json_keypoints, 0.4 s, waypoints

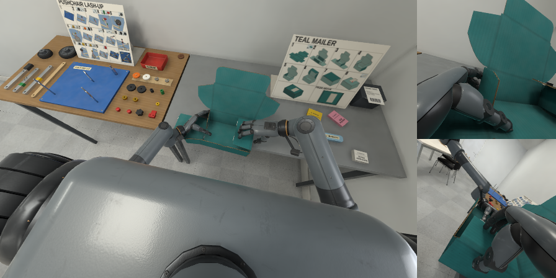R 398 -108 892, 2 30 -95, 7 95 30, 61, tips 17 8 124, 27 85 125, 6 86 124, -16 86 121. L 471 89 817, 20 -88 -43, -94 -5 -33, 94, tips 35 2 125, 30 -116 117, 6 -100 125, -18 -106 121. Base. Head 12 66. Camera 105 12 1455, 41 9 -91, 21 -98 0
{"right": {"points": [395.6, -144.5, 1006.8, 394.6, -147.2, 880.1, 400.7, -69.7, 904.6], "thumb": [17.1, 7.9, 123.8], "index": [27.1, 85.5, 124.8], "middle": [5.6, 86.2, 124.4], "ring": [-16.1, 86.1, 120.9]}, "left": {"points": [446.8, 194.3, 868.0, 417.3, 85.4, 798.0, 524.3, 91.6, 835.6], "thumb": [34.5, 1.8, 124.8], "index": [30.2, -116.4, 117.0], "middle": [5.6, -100.2, 124.6], "ring": [-17.9, -106.1, 120.5]}, "base": [0.0, 0.0, 0.000], "head": [0.210, 1.146]}

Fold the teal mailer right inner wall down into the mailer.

{"right": {"points": [399.8, -124.1, 988.1, 398.0, -141.4, 865.8, 402.5, -83.1, 871.6], "thumb": [18.1, 26.6, 121.9], "index": [26.3, 73.6, 123.9], "middle": [5.6, 78.4, 123.3], "ring": [-15.7, 77.8, 120.9]}, "left": {"points": [440.4, 192.4, 858.3, 432.9, 86.4, 792.3, 498.3, 89.3, 817.6], "thumb": [20.0, -36.1, 123.9], "index": [28.5, -94.8, 124.2], "middle": [5.6, -88.9, 124.6], "ring": [-17.9, -103.5, 121.2]}, "base": [0.0, -0.1, 0.001]}
